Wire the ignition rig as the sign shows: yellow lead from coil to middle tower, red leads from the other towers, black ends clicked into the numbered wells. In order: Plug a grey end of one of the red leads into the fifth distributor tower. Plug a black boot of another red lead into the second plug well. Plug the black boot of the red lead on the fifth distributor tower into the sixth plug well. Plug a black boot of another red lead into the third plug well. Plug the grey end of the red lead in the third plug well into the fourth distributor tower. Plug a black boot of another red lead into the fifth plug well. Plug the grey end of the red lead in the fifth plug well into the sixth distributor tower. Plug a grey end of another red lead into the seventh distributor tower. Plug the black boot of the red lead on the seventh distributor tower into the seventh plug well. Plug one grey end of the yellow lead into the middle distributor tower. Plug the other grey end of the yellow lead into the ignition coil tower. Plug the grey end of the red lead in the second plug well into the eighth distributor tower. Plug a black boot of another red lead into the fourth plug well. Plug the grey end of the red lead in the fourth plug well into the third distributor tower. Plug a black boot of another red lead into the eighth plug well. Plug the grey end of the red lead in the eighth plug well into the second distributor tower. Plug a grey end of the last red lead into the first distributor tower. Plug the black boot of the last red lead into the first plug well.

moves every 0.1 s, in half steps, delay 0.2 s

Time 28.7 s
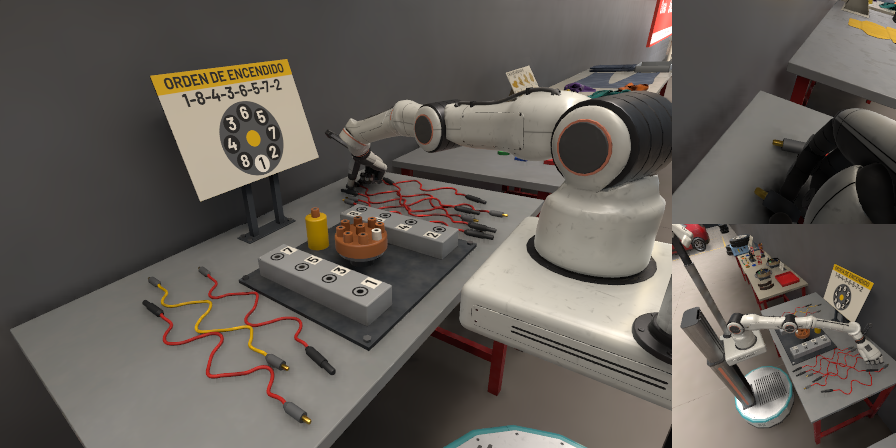C525 R510627598472593522564500577004t525548654i526583657m509561606r486557594l469556584e554546463

R502500496t503527486i505476484m500500495
Rt503526486i505476484m500500495r500500496l501501496
R500498497t504525488i505475486m500500495r500500496l501501496
Rt504521491i504479489m500500496r500500496
Rt504516493i503482491m500500496r500501496l500501497
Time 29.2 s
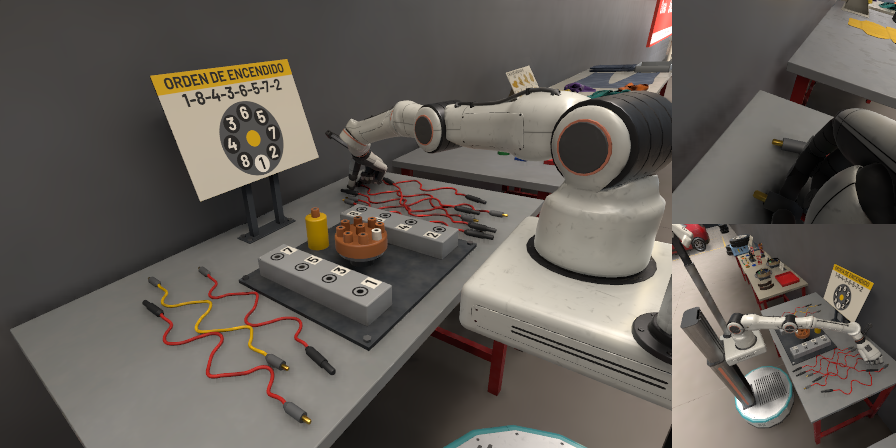C525 R510627598472593522564500577000t524551652i527581655m509562599r486557589l470556580e554547463

Rt503515494i503484492m500500496r500501496l500501497
R500496494t504519491i504480488m500500496r499501496l500501497
R498486491t504522489i502478486m500500496r499501496l500501497
R496478483i505477486m500501496l500501497
R497472471t504518492i504481489m500501497r500501497
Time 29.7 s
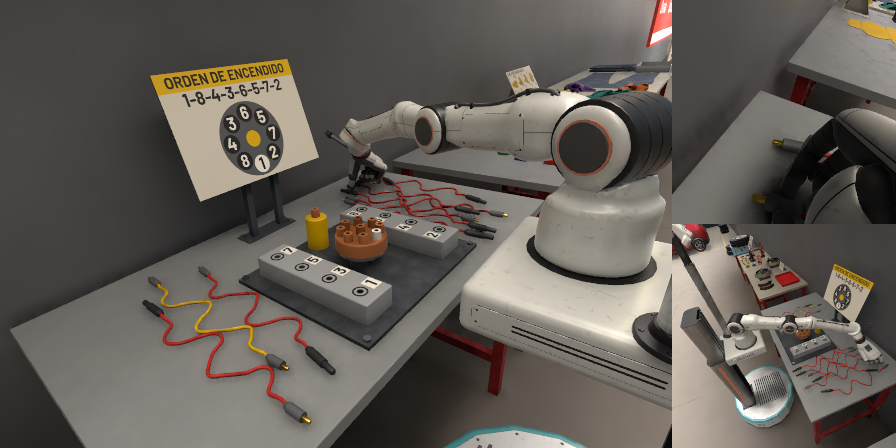C525 R510627597472594522564501577000t523551653i526581656m509562593r486558583l470558575e554543464

R499472462t504517493i503482490m500502498r500502498l500501498
R500476453498498501500t504516493i503483490m500502498
R499480440497498505500t504519491i504480488m500501499r499502499
R497482429494496508500t505523488i505477485r499502500
R491476416488488505500t506526486i506474483l500500501
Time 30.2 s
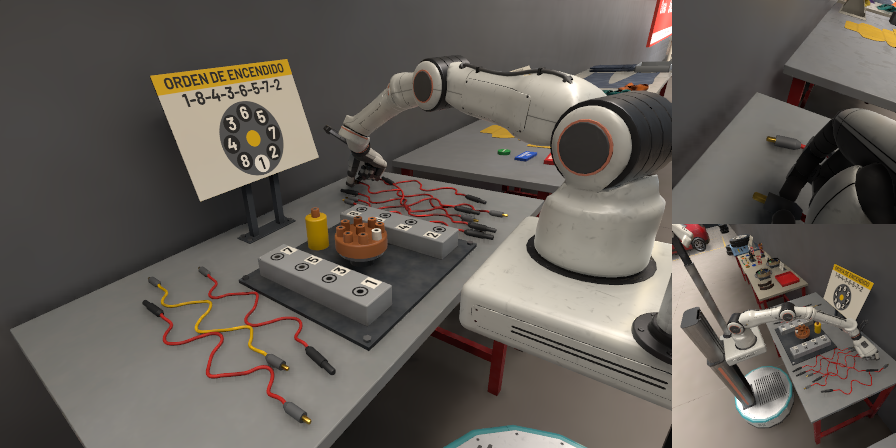C525 R509621588471593522563501578001t523551653i526581656m509564588r486560579l469560571e553516461

R487468404484480503500
R478462400483472499500t506527486i506473483
R473460400482464491500i506473483m500500501
R467458402486460486500
R464456402487458482500
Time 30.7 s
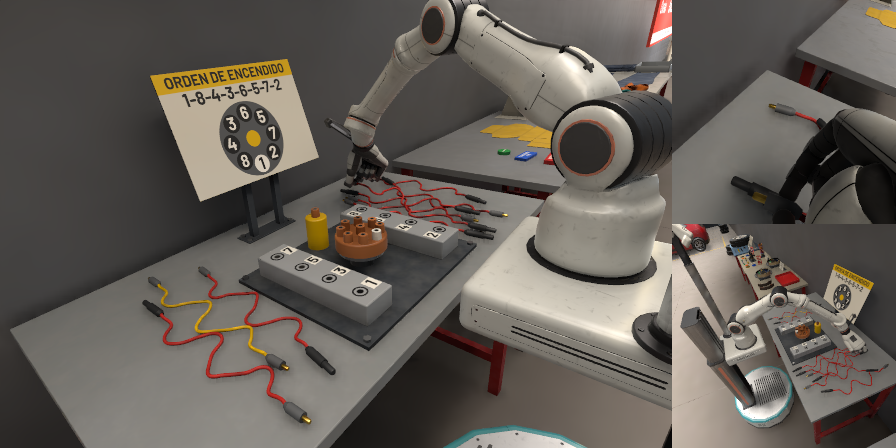C525 R503612561467594505546511588000t524551653i526581656m509564588r485561580l468560572e555491450

R464456402492460475500
R464456402498462470500
R467458405503466463500
R470464412506470461500
R473468415508474457500
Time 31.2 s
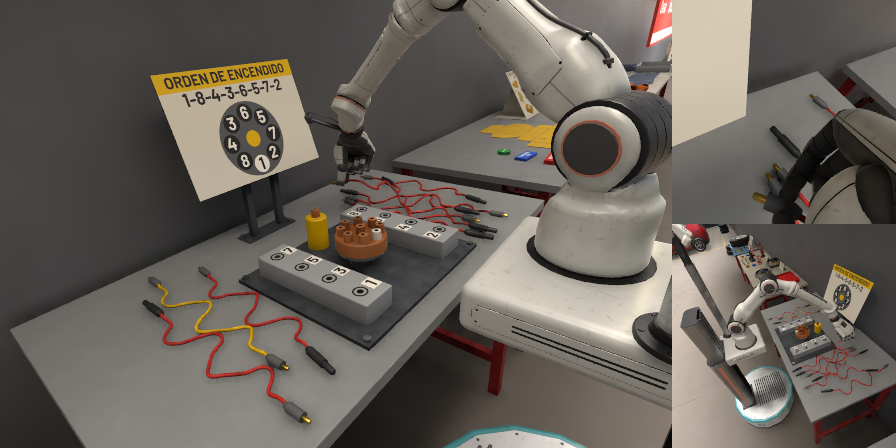C525 R496601536488599495518507598000t523551653i526581656m509564589r485561580l468560572e553477435

R478472419509478455500
R482474423510480453500
R489476428510484453500
R492480428511486451500
R497482429510488450500
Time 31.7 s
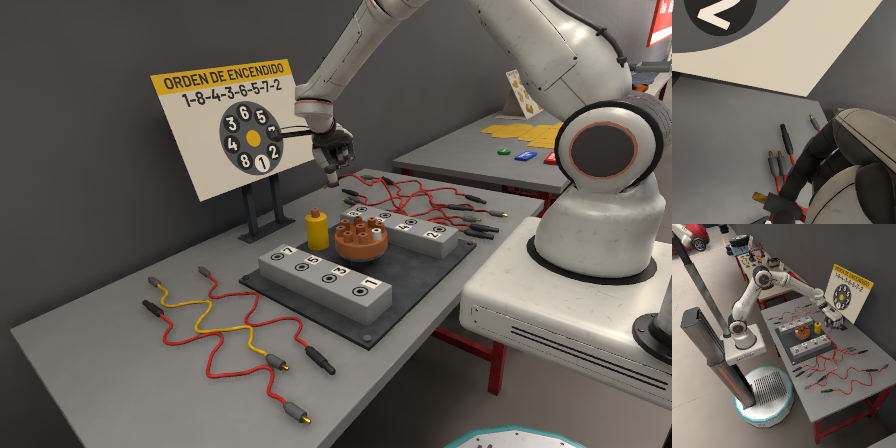C525 R492592513533594508495493600000t523551653i526581656m509564589r485561580l468560572e544473422

R502486428508490448500
R506486427508490448500
R510490426507490449500
R516490423506490448500
R524492417504490446500
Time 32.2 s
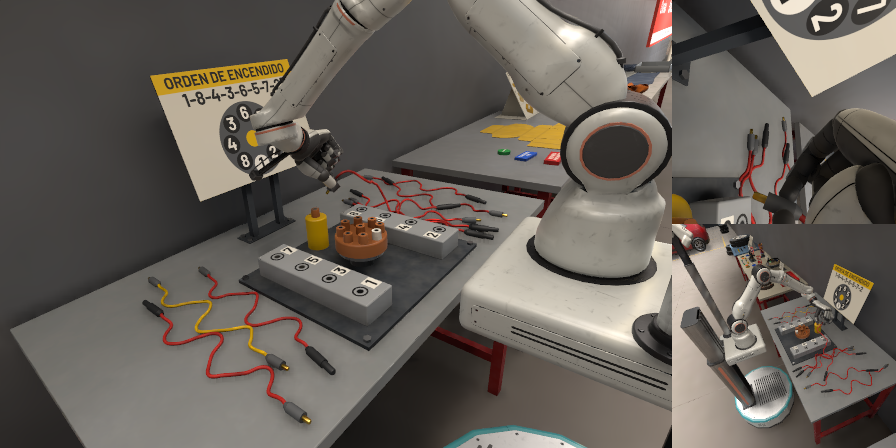C525 R494587496566572521481489597000t523551653i526581656m509564589r485561580l468560572e534477412

R529494410503490448500
R528500416500492460500
R523506425498494470500
R510510444
R499516464
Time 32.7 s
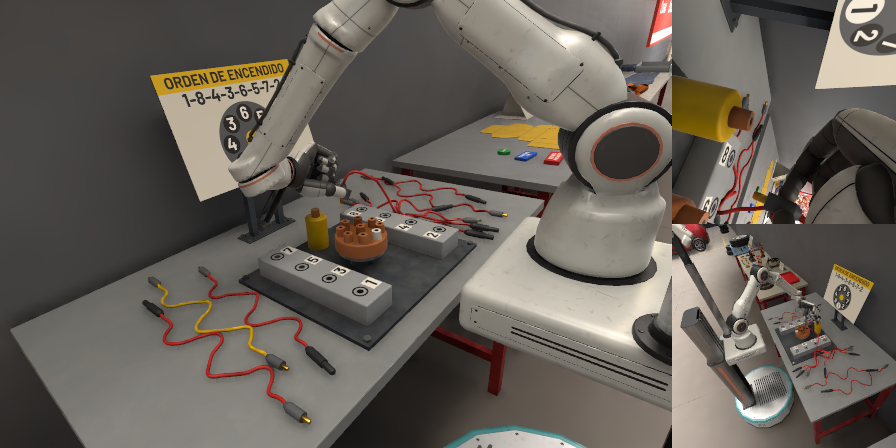C525 R501584474586540532467495594000t524551653i526581656m509564589r485561580l468560572e527480402

R497512481497502497500
hold
hold
R503498500500502500500
hold
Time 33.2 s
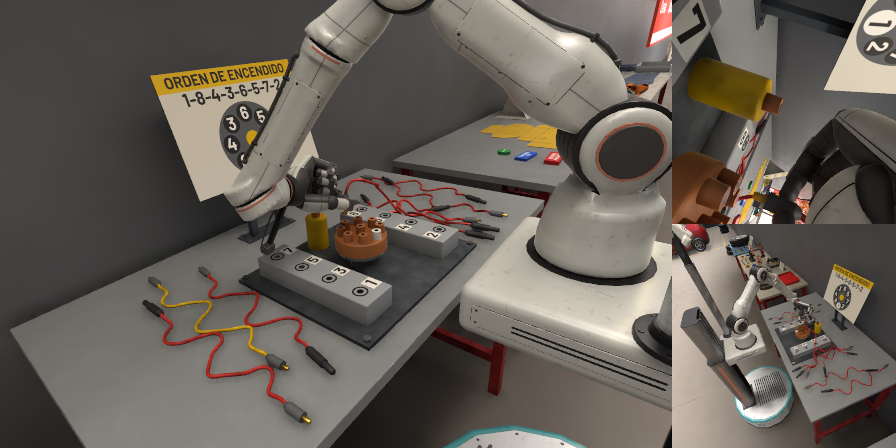C525 R501587468588536532466498594000t523551653i526581656m509564589r485561580l468560572e525481400

hold
R498508501502500496500
R496520501504500492500
R496522501504500492500
R499514498
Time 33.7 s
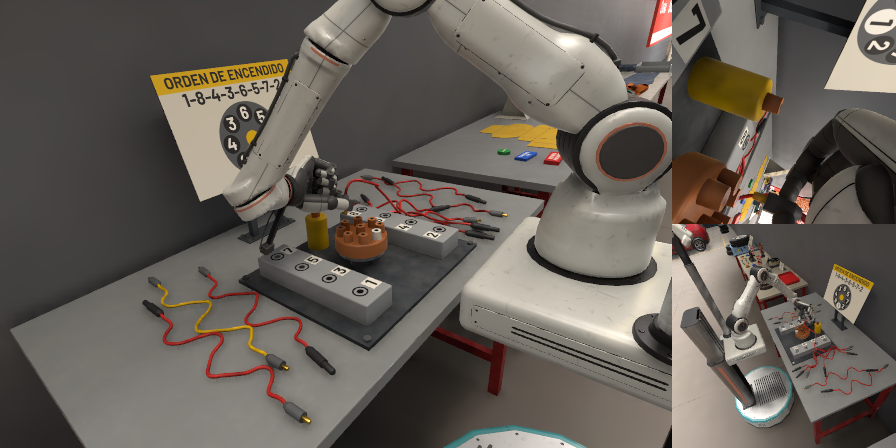C525 R501589468589533532467498594000t523551653i526581656m509564589r485561580l468560572e522485401

R503508497
R503508500t507527487i506473482
hold
hold
hold
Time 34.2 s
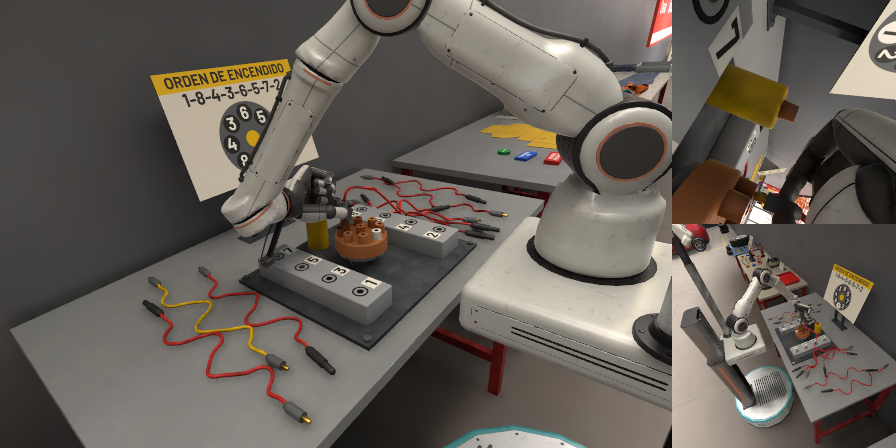C525 R500592468589531533466498594000t524551653i526581656m509564589r485561580l468560572e520488401

R503502500
R503506500
R503510500
R504512499
R506512500
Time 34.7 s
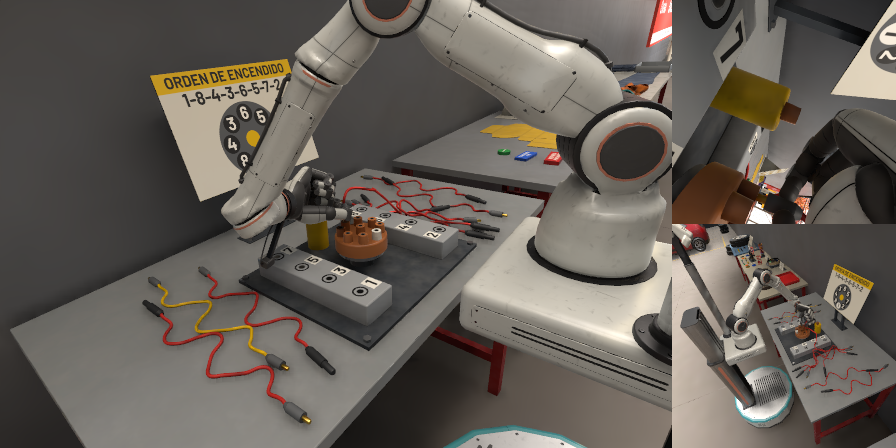C525 R500593468589531533466498594000t523551653i526581656m509564589r485561580l468560572e520488401

R506512500
R508514501
R510518499
R512520498t507527486i506473483
R513522497
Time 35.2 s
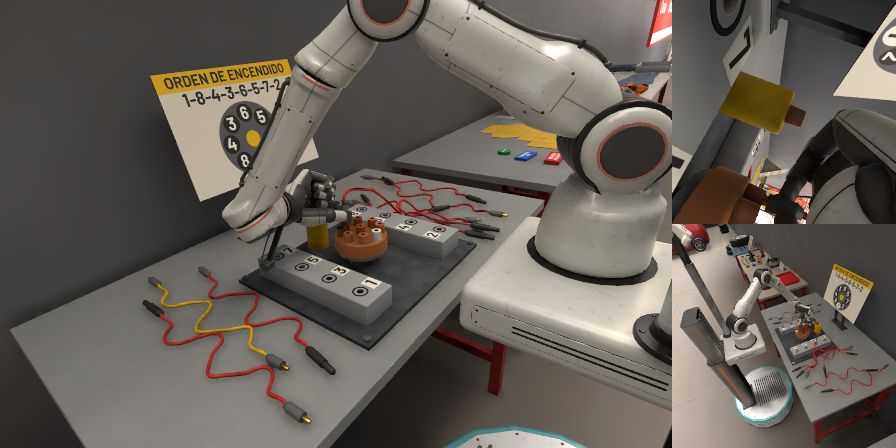C525 R500594468589532533466497594000t521552653i526581656m509564589r485561580l468560572e519489401

R514526498
R517528499
R516526500
R517528501
R501498502500500500500
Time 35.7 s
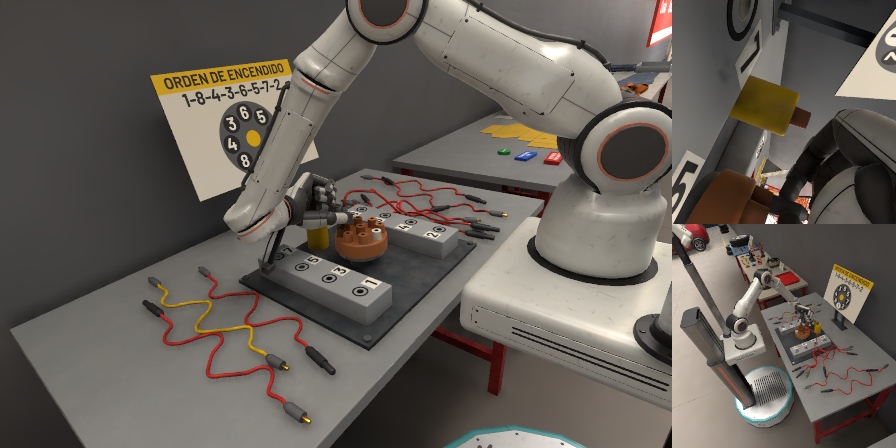C525 R500596468588533533466496594000t517552652i526581656m509564589r485561580l468560572e518490401

hold
R504500502
hold
hold
hold
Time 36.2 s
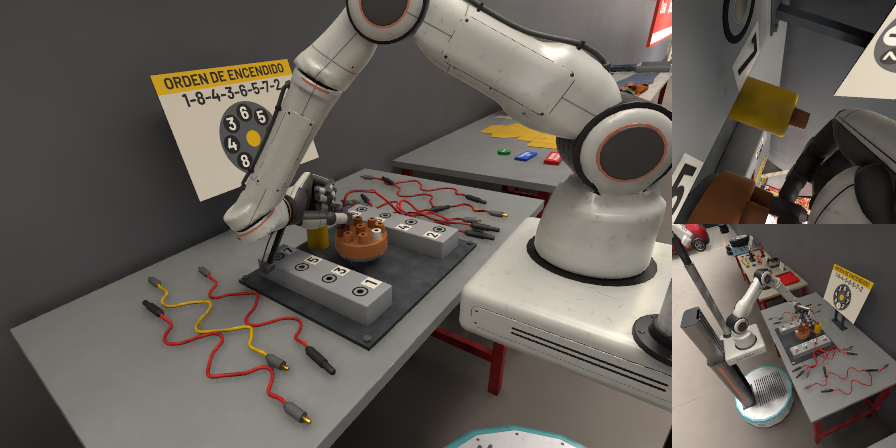C525 R500596468588533533466496594000t518551653i526581656m509564589r485561580l468560572e519490401

Rt507519491i504481489
R503498500t502506498i501494497
Rt500499500i500500501
R504498499t500499500i500501500
Rt501499499i500502499
Rt501499499i500502499
R500498500t502494501i499507500m500499503r500499502l500499502
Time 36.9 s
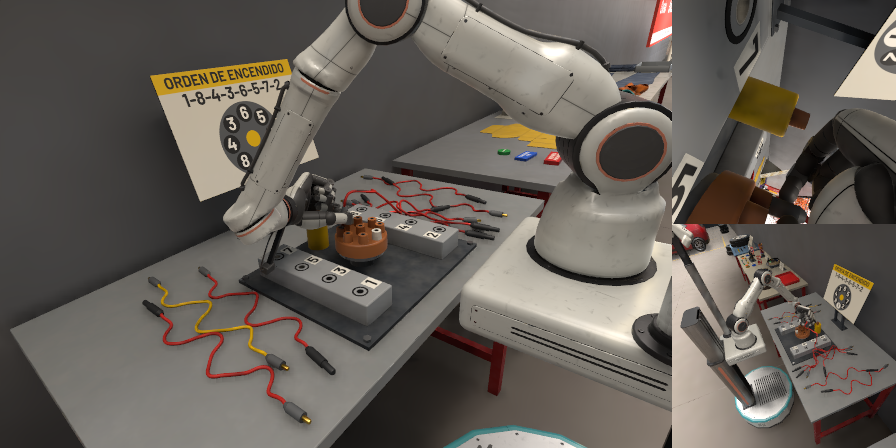C525 R500596468588533533466496594004t518549653i526583657m509564589r485561580l468560572e519490401

R495498497t504489503i499511500m500499508r501496505l500498503
R486496493t505492501i499509500m500499508r500497509l501497508
R479492491t504498500i500503500m500500509r500500506l501499504
R472490489m500499508r500500504l502497505
R472490489i500499500m500499507r500500503l502498504
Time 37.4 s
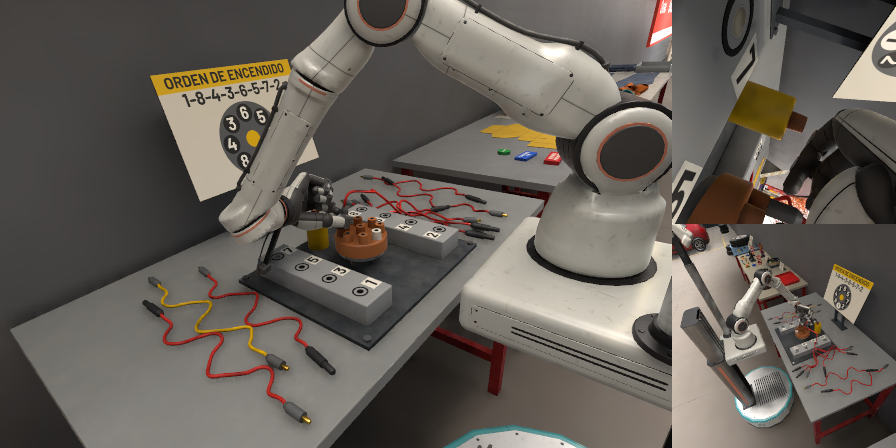C525 R496595466589533533466496594018t523539654i525594656m509563598r486558588l469557579e518491400

R482492494
R496496498r500500503l501500503
Rr500500503
Rl500501502
Rr500499502
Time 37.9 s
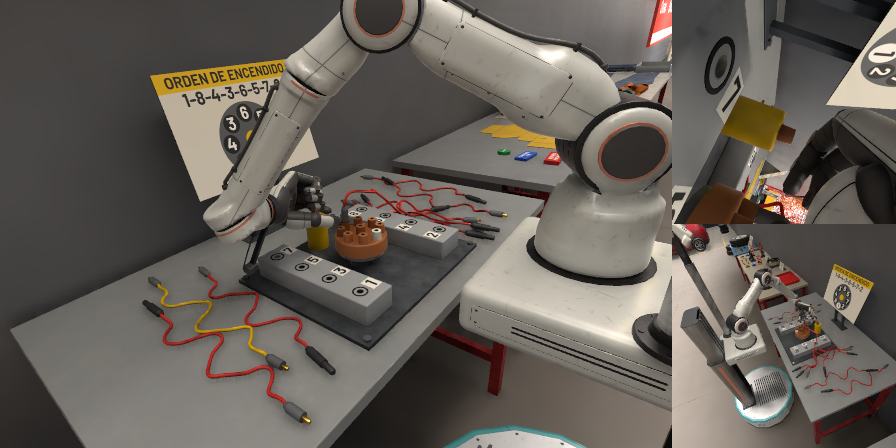C525 R492594465589533533466496594015t524541654i525593656m509562605r486558593l470555584e517492399

hold
R504500502
R505500503
hold
hold
hold
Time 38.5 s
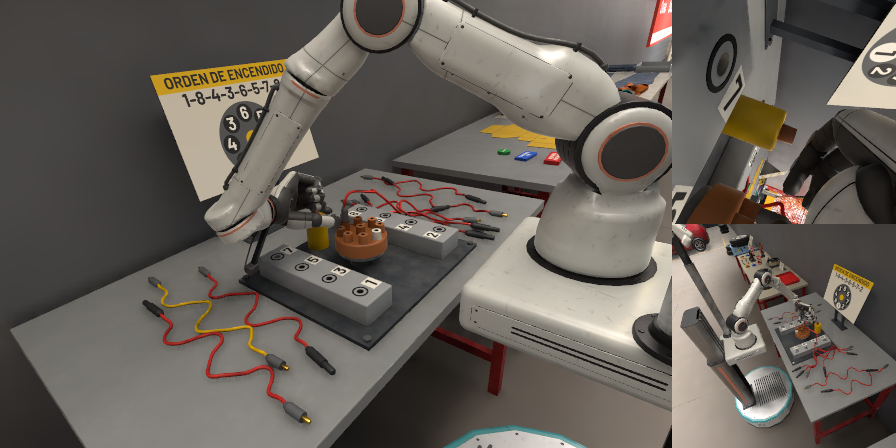C525 R492594465589533533466496594015t524541654i525593656m509562605r486557594l470556585e517492399

R478482493
R455460491502504506500
R444434511508514519500
R451418541515522530500
R469416566517528535500
R489430577517528538500
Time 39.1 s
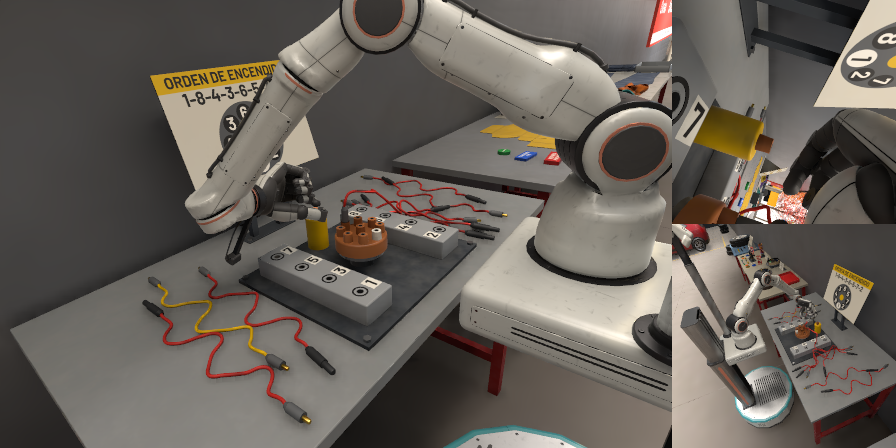C525 R482584466587540529473489596015t524541654i525593656m509562605r486557594l470556585e517492400

R507448586517528538500
R521462587518528537500
R530478585518528537500
R536486582518528537500
R542494580518528537500
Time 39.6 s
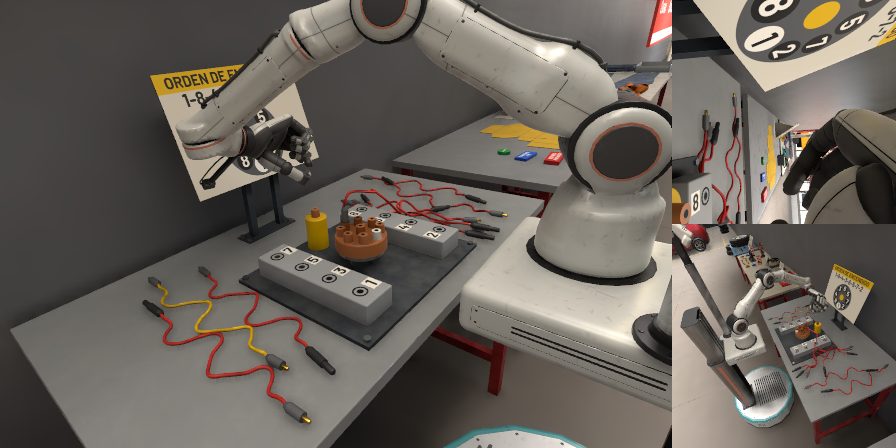C525 R481571487574566514508470595015t524541654i525593656m509562605r486557594l470556585e523489412

R542500577518528537500
R545506575518528537500
R548512575520530536500
R549518574520530536500
R548522572520530536500
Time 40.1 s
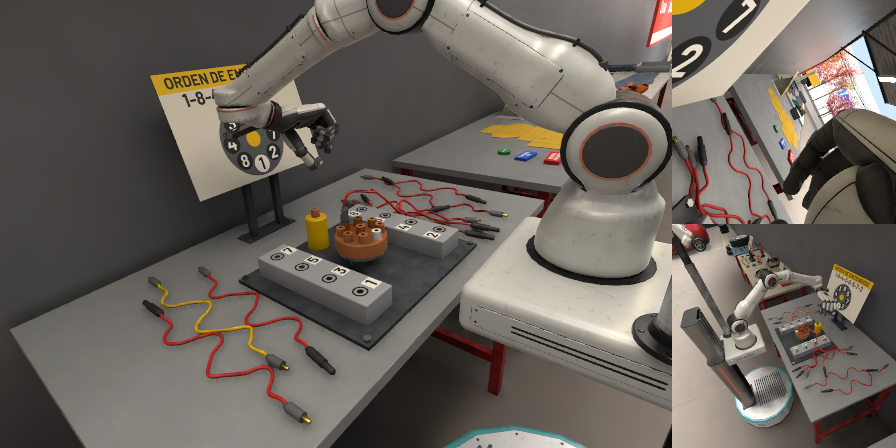C525 R491572509549587510546465582015t524541654i525593656m509562605r486557594l470556585e531487423

R548528569520530536500
R550536571520530536500
R548546569521530534500
R548554569521532534500
R549564566521532534500
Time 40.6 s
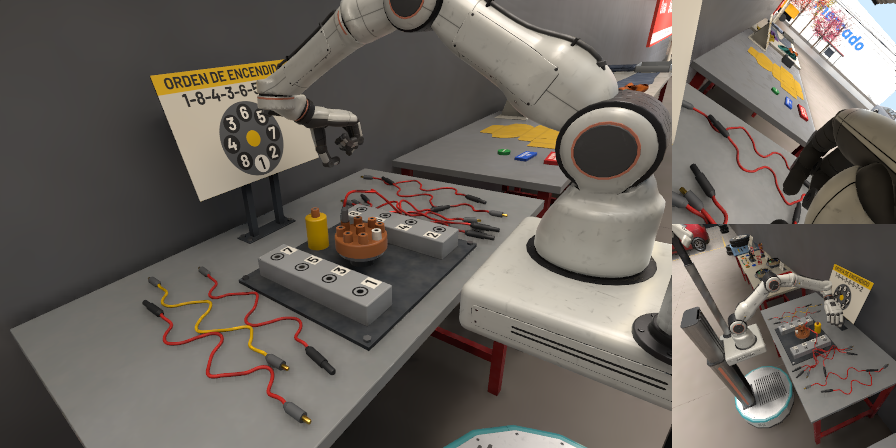C525 R502581530521596516578474557015t524541654i525593656m509562605r486557594l470556585e538488434

R546570563521530534500
R545582559520528533500
R538588554519526531500
R522584539512516521500
R509572523508506509500
